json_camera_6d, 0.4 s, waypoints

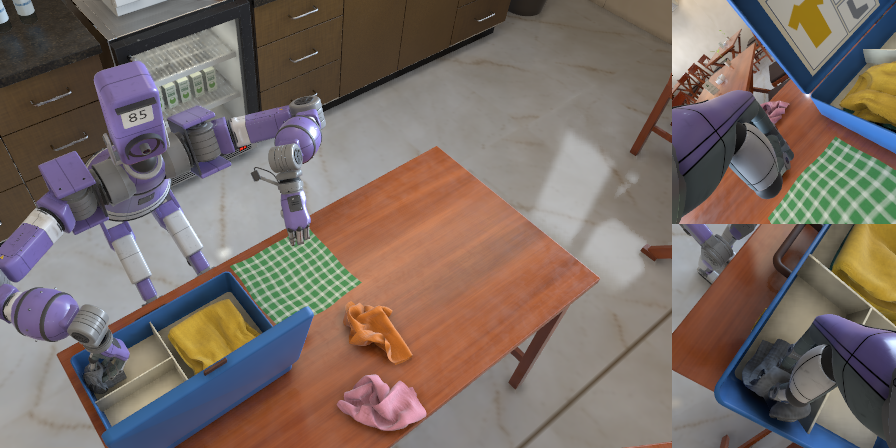R -591 367 1520, -49 78 39, 63 1 78, 7, tips 16 31 125, 22 52 126, 3 52 126, -13 47 121. L -112 45 1599, -1 71 71, -30 -68 67, 0, tips 21 -44 80, 17 -48 125, 6 -43 74, -10 -40 66. Base. Camera 1486, 3 -64 -77
{"right": {"position": [-0.591, 0.367, 1.520], "rotation": [-0.603, -0.626, 0.495, 0.629, 0.009, 0.777], "gripper": 0.007, "thumb": [0.016, 0.031, 0.125], "index": [0.022, 0.052, 0.126], "middle": [0.003, 0.052, 0.126], "ring": [-0.013, 0.047, 0.121]}, "left": {"position": [-0.112, 0.045, 1.599], "rotation": [-0.955, 0.205, -0.213, -0.296, -0.677, 0.674], "gripper": 0.000, "thumb": [0.021, -0.044, 0.080], "index": [0.017, -0.048, 0.125], "middle": [0.006, -0.043, 0.074], "ring": [-0.010, -0.040, 0.066]}, "base": [0.000, 0.000, 0.000]}

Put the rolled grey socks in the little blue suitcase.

{"right": {"position": [-0.588, 0.374, 1.530], "rotation": [-0.602, -0.623, 0.499, 0.488, 0.208, 0.848], "gripper": 0.000, "thumb": [0.017, 0.048, 0.120], "index": [0.020, 0.043, 0.123], "middle": [0.004, 0.048, 0.124], "ring": [-0.012, 0.047, 0.121]}, "left": {"position": [-0.112, 0.045, 1.599], "rotation": [-0.955, 0.205, -0.213, -0.296, -0.677, 0.674], "gripper": 0.000, "thumb": [0.022, -0.045, 0.080], "index": [0.017, -0.048, 0.124], "middle": [0.006, -0.044, 0.075], "ring": [-0.010, -0.040, 0.066]}, "base": [0.001, 0.001, 0.000]}
